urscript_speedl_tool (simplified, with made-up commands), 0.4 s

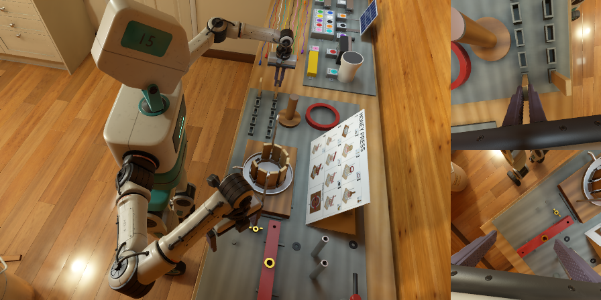R 24 859 324, 0 100 0, 84 0 54, 128. L 262 1056 1173, 0 100 0, -98 0 21, 11. Base. Camera 1178, 0 81 59, 100 0 0

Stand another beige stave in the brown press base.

right: speedl(in_tool([0.000, 0.000, 0.000, 0.00, 0.00, 0.00]), a=5)
right: rq_move(0)
left: speedl(in_tool([0.005, -0.001, -0.059, 0.00, 0.00, 0.00]), a=5)
left: rq_move(255)
set_base([0.000, 0.000, 0.000])
